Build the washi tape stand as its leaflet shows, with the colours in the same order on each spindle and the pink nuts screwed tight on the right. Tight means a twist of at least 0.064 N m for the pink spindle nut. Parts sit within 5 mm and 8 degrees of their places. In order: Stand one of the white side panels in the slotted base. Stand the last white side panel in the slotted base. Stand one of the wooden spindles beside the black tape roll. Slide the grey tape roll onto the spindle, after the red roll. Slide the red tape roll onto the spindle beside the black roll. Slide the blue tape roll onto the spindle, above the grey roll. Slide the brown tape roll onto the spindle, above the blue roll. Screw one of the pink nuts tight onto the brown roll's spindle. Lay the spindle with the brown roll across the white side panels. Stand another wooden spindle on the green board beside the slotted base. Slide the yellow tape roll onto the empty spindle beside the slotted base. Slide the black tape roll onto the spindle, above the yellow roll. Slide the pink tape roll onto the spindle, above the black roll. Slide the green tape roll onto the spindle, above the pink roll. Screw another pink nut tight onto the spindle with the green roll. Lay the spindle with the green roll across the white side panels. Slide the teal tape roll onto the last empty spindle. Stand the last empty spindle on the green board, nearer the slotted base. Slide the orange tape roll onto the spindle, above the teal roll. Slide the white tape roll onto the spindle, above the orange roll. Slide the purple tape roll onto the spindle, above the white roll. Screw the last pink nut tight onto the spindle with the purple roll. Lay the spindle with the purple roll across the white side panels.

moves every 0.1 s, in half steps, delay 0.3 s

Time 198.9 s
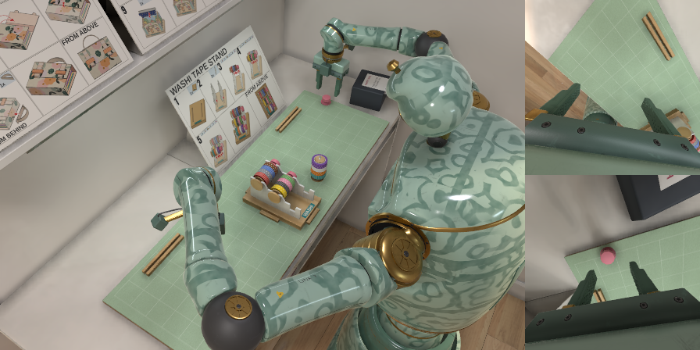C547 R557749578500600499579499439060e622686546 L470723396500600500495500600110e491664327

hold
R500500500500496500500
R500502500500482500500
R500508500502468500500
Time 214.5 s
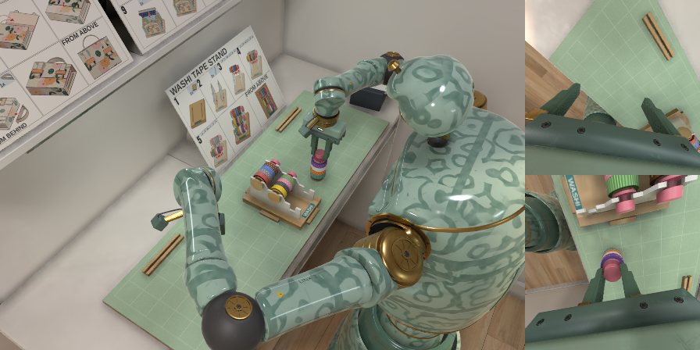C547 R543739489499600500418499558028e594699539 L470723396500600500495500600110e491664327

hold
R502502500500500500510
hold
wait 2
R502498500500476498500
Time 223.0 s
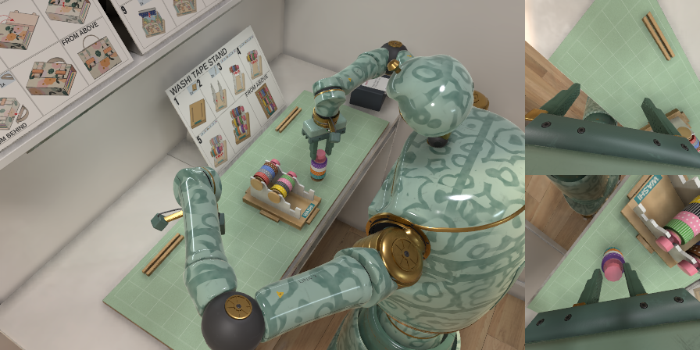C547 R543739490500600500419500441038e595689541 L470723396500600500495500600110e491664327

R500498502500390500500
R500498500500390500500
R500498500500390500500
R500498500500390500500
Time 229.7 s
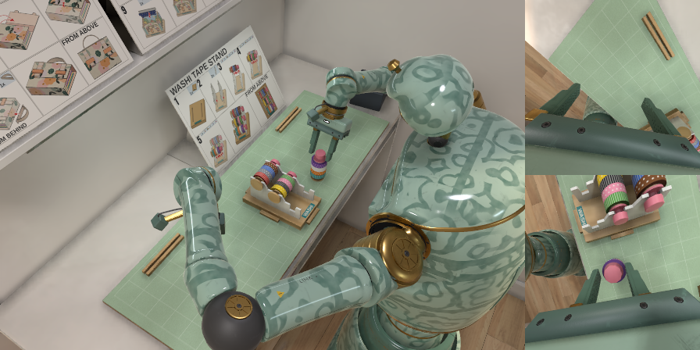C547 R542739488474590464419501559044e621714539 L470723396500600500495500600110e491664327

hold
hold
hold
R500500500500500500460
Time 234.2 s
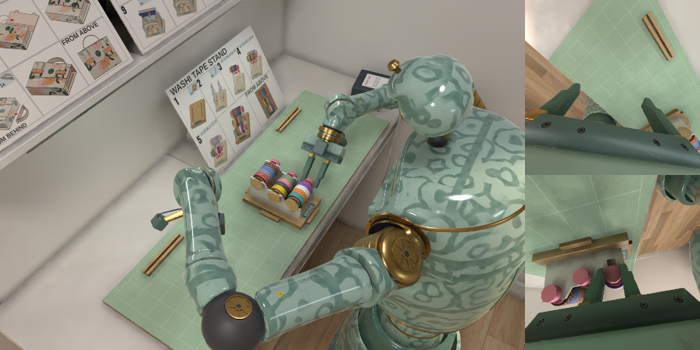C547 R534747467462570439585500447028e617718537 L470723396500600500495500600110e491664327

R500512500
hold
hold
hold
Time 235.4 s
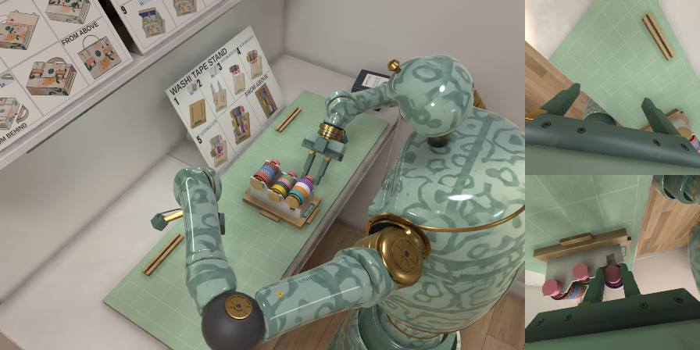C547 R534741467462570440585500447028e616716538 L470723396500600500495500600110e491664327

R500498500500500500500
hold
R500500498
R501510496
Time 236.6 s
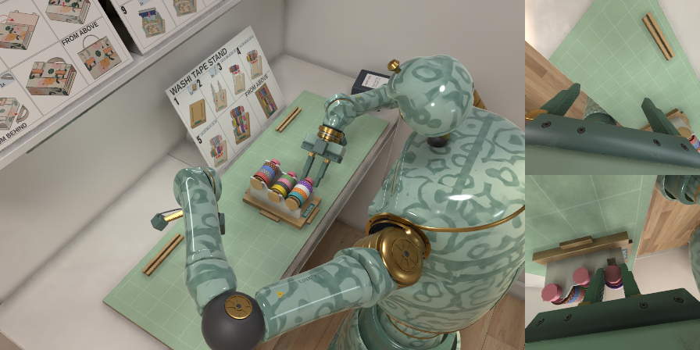C547 R534746467462570439585500447028e617718537 L470723396500600500495500600110e491664327

R500522500
R500512500
hold
hold
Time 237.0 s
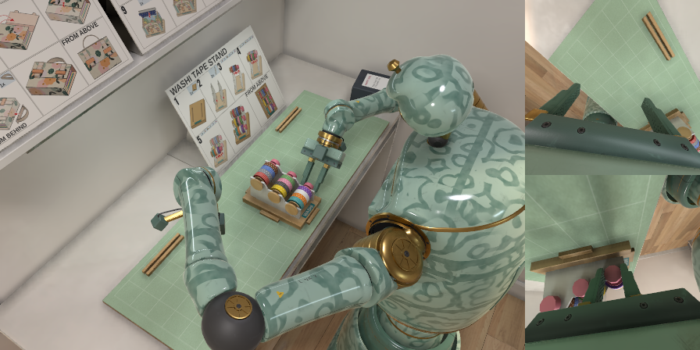C547 R534751467462570439585500447028e618720536 L470723396500600500495500600110e491664327

R500502500502500498514
hold
R500500498
hold
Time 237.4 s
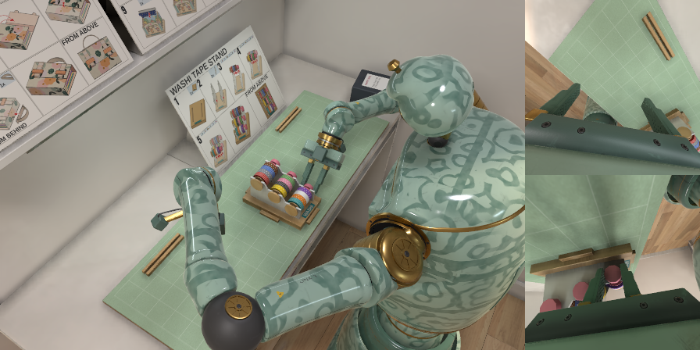C547 R534752467462570439585500447040e618720536 L470723396500600500495500600110e491664327

R502494498
R500476500
R500456500
R502442502500498500500
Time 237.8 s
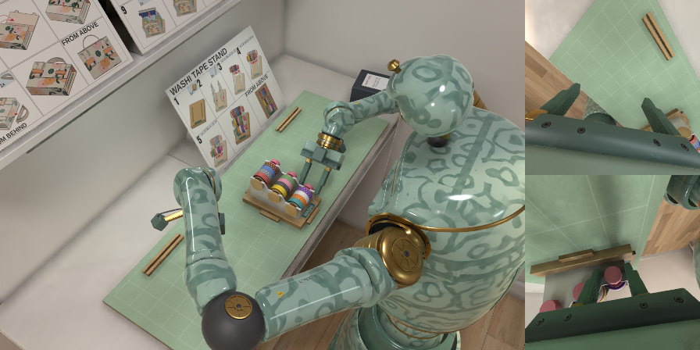C547 R534752467463570440585500447042e617720536 L470723396500600500495500600110e491664327

R504442503
R502464502
hold
R500498498
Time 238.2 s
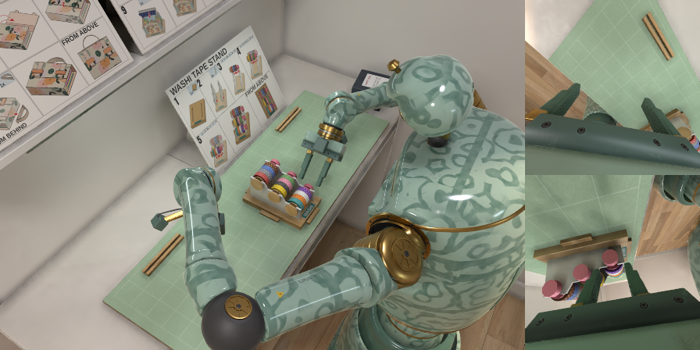C547 R534741468463571440585500448042e615715538 L470723396500600500495500600110e491664327

hold
R503496505502498500540
R514484527510488500540
R525470553521478498540
R534466575527470497529
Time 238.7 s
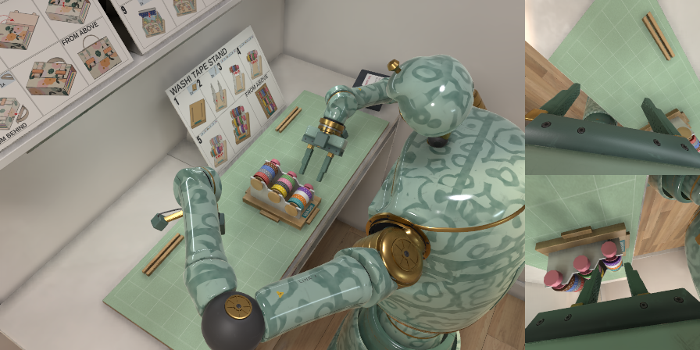C547 R534739468463571439586500448042e615714539 L470723396500600500495500600110e491664327

R537466588531466497500
R540468594533462496500
R542470597535462496500
R542474599535462496500
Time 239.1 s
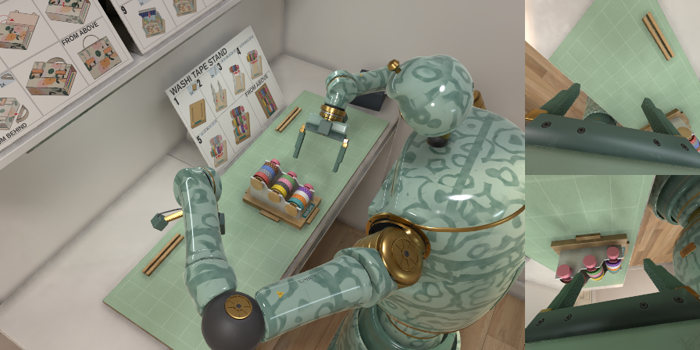C547 R540733481474580446593507465110e618702543 L470723396500600500495500600110e491664327

R542474599535462496500
R541476601538460494500
R541478601538460494500
R539482600537462496500
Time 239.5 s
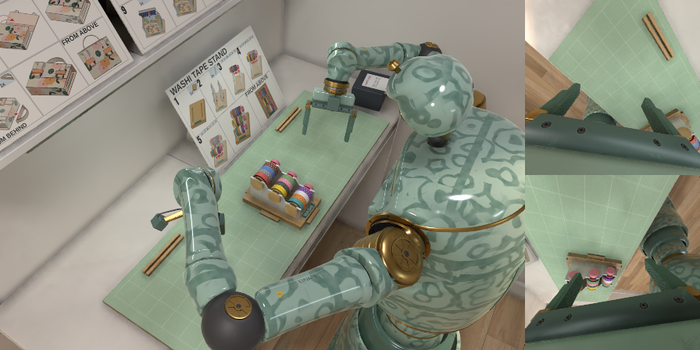C547 R548727502489592464599510495110e623690545 L470723396500600500495500600110e491664327

R538486596535464496500
R531496577529470497500
R521506554521480498500
R511506530511490498500
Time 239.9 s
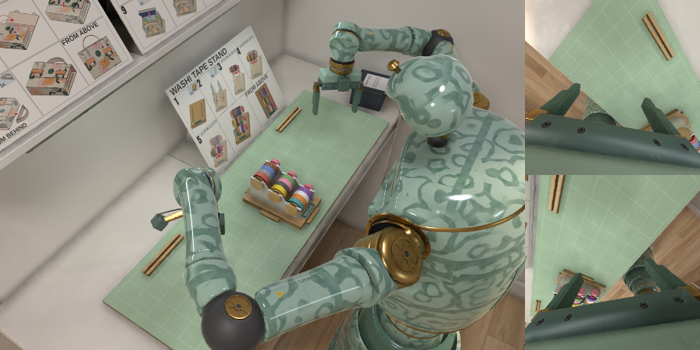C547 R556723524498599488596506526110e628682545 L470723396500600500495500600110e491664327

hold
R502500500502500498500
hold
R500498500
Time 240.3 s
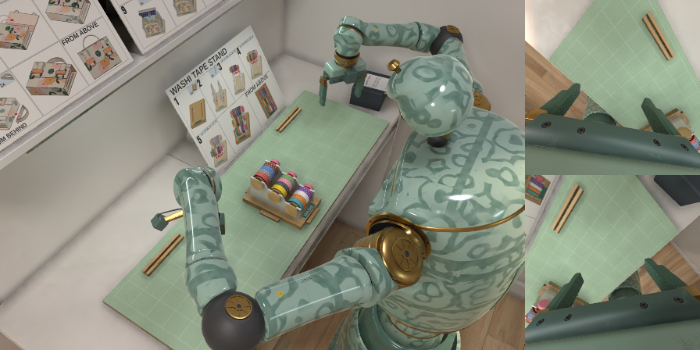C547 R560723534500600499592500539110e631681545 L470723396500600500495500600110e491664327

R500498500
hold
hold
hold
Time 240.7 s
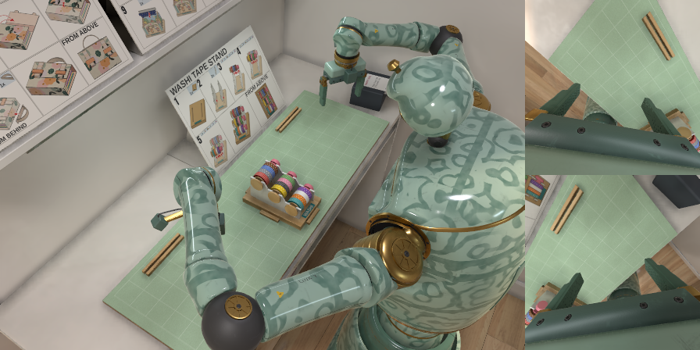C547 R560723534500600500592500539110e631681545 L470723396500600500495500600110e491664327

hold
hold
hold
hold
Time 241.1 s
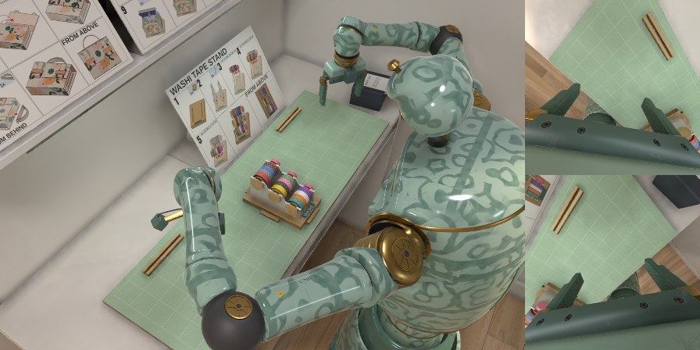C547 R560723534500600500592500539110e631681545 L470723396500600500495500600110e491664327

hold
hold
hold
hold
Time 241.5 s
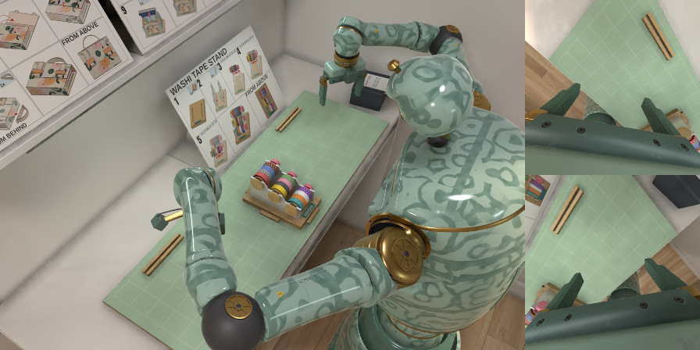C547 R560723534500600500592500538110e631681545 L470723396500600500495500600110e491664327

done
